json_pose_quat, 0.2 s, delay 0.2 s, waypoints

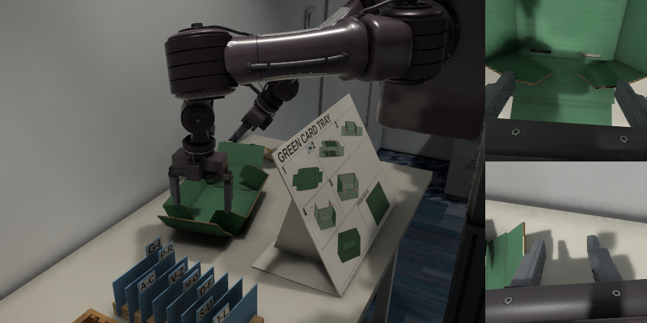R 572 -177 95, 63 12 -76, 19 -98 0, 45. L 470 180 84, 0 0 -100, -98 -19 0, 109. Base. Camera -31 957 614, 41 -81 -42, -89 -45 -1
{"right": {"position": [0.572, -0.177, 0.095], "rotation": [0.033, -0.935, -0.090, -0.342], "gripper": 0.045}, "left": {"position": [0.470, 0.180, 0.084], "rotation": [0.001, -0.772, 0.636, 0.001], "gripper": 0.109}, "base": [0.000, 0.000, 0.000]}

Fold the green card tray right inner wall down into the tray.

{"right": {"position": [0.572, -0.166, 0.100]}, "left": {"position": [0.470, 0.171, 0.076], "rotation": [0.001, -0.772, 0.635, 0.000], "gripper": 0.069}}
